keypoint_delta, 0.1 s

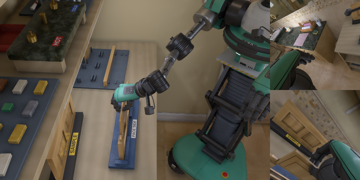R -56 728 664, -14 96 23, -98 -16 7, 3, tips 15 36 124, 24 53 125, 7 54 124, -10 38 59, -21 39 54. L 348 545 510, 0 100 0, 70 0 71, 96, tips 15 12 123, 21 -106 124, 4 -106 125, -13 -107 122, -28 -104 102. Base. Camera 1836, 0 69 73, 100 0 0

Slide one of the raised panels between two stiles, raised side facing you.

R500518500495499500504500499t502518493i498491496m499492496r500500500l501500500 L500500500 B500500500
